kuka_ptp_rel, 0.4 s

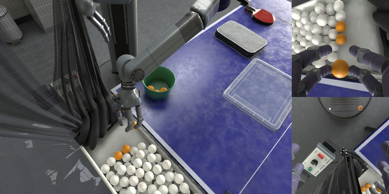R joints 143 38 -133 130 -60 64 159, 367 -56 277, 0 0 -100, 0 100 0, 151, tips 22 -87 176, 22 87 176, -22 87 176, -22 -87 176. L joints 91 45 -110 95 -121 54 -79, 705 153 82, 51 1 -86, -68 -60 -42, 31, tips 22 25 176, 22 -25 176, -22 -27 176, -22 27 176. Torso joints 643. Camera 1031 229 823, -54 -1 -84, -6 100 3

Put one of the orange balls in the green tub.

L: PTP_REL {A1 5.11, A2 11.95, A3 2.05, A4 10.54, A5 11.47, A6 7.46, A7 -6.59}
